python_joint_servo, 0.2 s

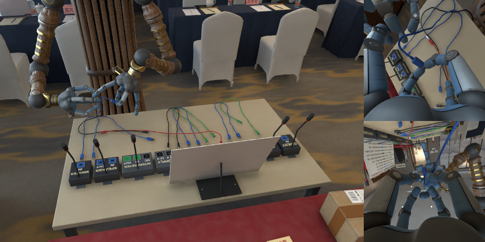R joints 100 26 -109 108 108 -72 -117, 518 -63 207, 8 99 -6, -59 10 80, 38, tips 0 -29 179, 29 0 179, 0 28 179, -29 0 179. L joints 72 22 -91 129 48 -95 46, 525 33 176, 17 -56 -81, -98 -10 -14, 5, tips 0 12 160, 116 0 177, -1 -12 160, -116 0 177. Torso joints 385. Base. Camera 1769 147 965, -79 15 -60, 18 98 0
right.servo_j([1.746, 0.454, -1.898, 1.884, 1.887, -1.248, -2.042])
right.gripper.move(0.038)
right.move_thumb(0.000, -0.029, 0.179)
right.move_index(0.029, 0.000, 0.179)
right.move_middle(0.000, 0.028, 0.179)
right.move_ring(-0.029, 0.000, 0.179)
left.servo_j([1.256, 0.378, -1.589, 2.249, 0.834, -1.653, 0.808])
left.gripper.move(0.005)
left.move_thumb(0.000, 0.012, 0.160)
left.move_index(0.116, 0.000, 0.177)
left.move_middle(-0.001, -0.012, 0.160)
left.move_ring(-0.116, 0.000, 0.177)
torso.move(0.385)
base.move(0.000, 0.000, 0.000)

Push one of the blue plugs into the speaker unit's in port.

right.move_index(0.028, -0.001, 0.179)
right.move_middle(0.000, 0.029, 0.179)
left.gripper.move(0.000)
left.move_thumb(0.000, -0.002, 0.149)
left.move_index(0.115, 0.000, 0.177)
left.move_middle(0.000, 0.010, 0.141)
